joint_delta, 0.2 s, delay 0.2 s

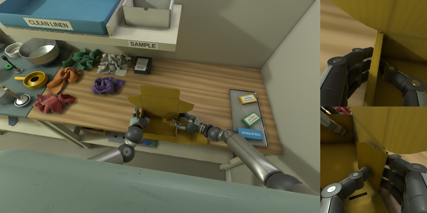R joints 16 24 -44 61 -32 29 88, 517 -24 40, 39 89 -24, 92 -36 18, 9, tips 0 -14 143, 23 14 146, 0 14 146, -23 12 146. L joints -2 28 -53 101 42 -47 116, 487 175 44, 72 10 -69, 11 -99 -3, 4, tips 0 13 143, 23 -7 147, 0 -8 146, -23 -9 145. Torso joints 902. Base. Head 8 59. Camera 118 9 814, 51 8 -86, 15 -99 0

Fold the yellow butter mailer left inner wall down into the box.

R505498498493499503499492t500505498i500495499m500497499r500497499 L500499500489492507508497t500485494i500508497m500511495r500514494 B500500500
